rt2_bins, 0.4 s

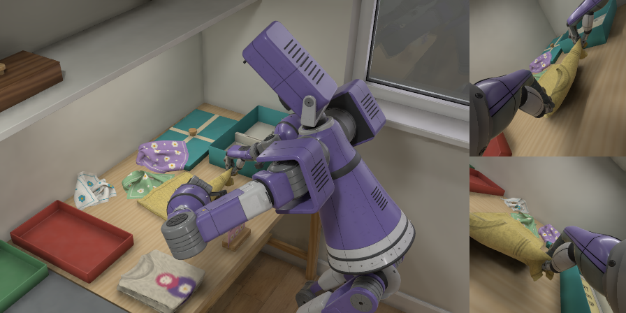R 459 -133 87, 34 2 -94, 94 5 34, 0, tips 13 39 125, 21 49 125, 4 51 125, -13 47 122. L 442 120 95, 13 -10 -99, -75 64 -16, 0, tips 13 -42 124, 21 -45 124, 5 -53 126, -13 -47 122. Base. Camera -459 1295 1281, 44 -70 -55, -85 -53 0

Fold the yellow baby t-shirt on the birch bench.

0 93 128 98 128 132 122 254 128 128 128 128 128 128 128 128 128 128 128 128 91 128 94 137 138 122 255 128 128 128 128 128 128 128 128 128 128 128 128 128 128 128
